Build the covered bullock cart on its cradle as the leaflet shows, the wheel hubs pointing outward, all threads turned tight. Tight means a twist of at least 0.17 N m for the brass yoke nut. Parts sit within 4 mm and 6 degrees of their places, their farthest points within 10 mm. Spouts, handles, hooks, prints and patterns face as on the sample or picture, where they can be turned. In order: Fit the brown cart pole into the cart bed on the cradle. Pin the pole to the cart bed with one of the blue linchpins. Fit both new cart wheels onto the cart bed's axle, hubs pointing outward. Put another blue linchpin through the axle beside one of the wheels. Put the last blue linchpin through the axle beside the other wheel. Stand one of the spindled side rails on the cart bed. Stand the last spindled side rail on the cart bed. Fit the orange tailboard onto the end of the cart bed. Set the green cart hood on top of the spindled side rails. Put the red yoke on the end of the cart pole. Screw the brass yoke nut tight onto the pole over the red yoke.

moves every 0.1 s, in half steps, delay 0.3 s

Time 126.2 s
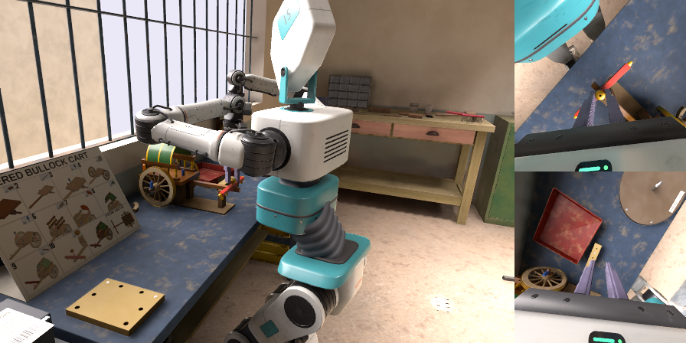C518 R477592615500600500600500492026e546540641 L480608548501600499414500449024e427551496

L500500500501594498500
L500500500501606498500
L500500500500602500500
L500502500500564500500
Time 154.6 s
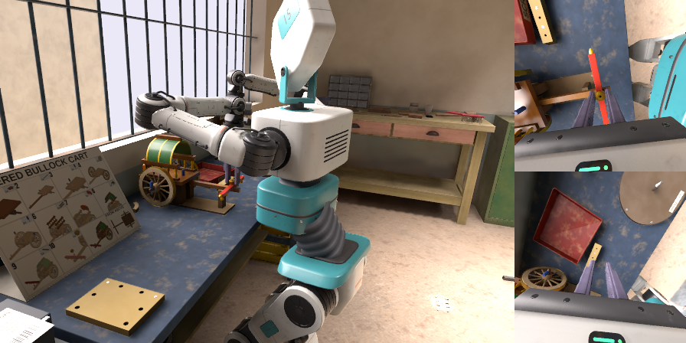C518 R477592615500600500600500492026e546540641 L480609548500600499588500453024e428541494

L499500502500606500500
L499500502500608500500
L497500501500608500500e497512501
L500500500501608498500
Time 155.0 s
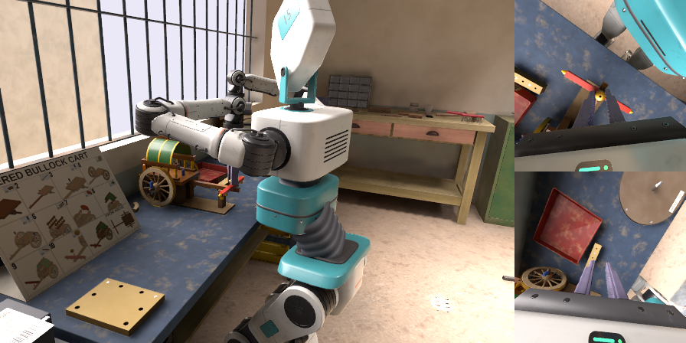C518 R477592615500600500600500492026e546540641 L480609548500600499528499404024e428546495

L500500500501608498500
L500500500500610500500
L501500503500610500500
L502500501500610500500
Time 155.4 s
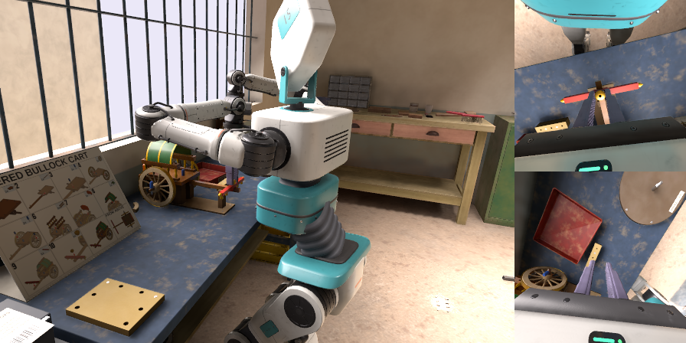C518 R477592615500600500600500492026e546540641 L480609548500600499451499413024e427549496

L502500501501610498500
L502500501501610498500
L500500500500610500500
L500500500500586500500
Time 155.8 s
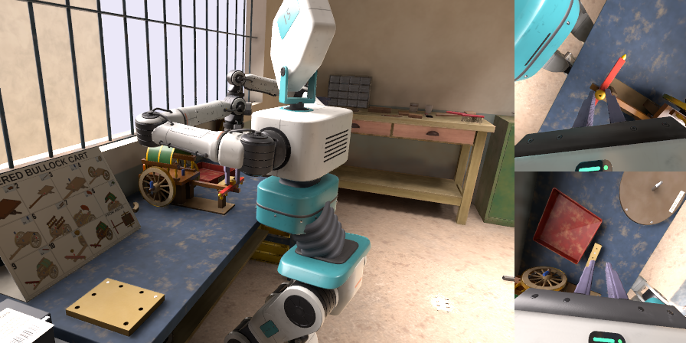C518 R477592615500600500600500492026e546540641 L480609548500600499403499475025e427553497

L500500500501542498500
L497500501500512500500
hold
hold
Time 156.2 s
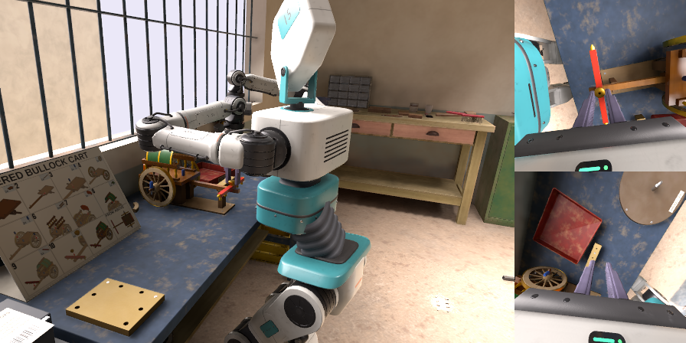C518 R477592615500600500600500492026e546540641 L480609548500600499409500542025e427557498

L496500500500524500500e499498497
L496500500500546500500
L496500500502534501500
hold
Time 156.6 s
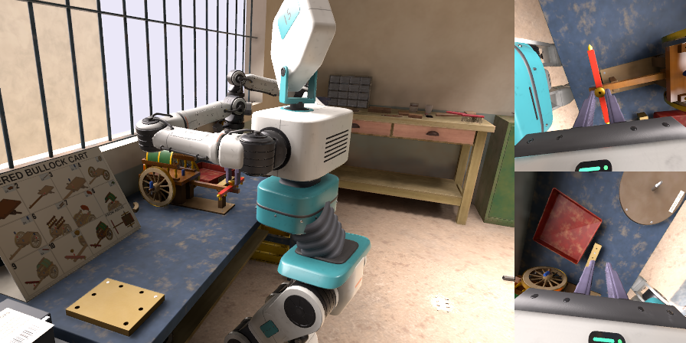C518 R477592615500600500600500492026e546540641 L480609548500600499411501546024e427557498

hold
L500500500500500500500
hold
hold
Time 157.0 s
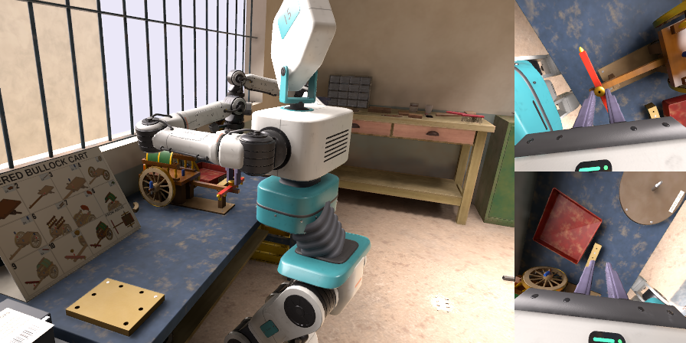C518 R477592615500600500600500492026e546540641 L481609548501600500421501562024e427558497

hold
L498500499500500500514
hold
hold
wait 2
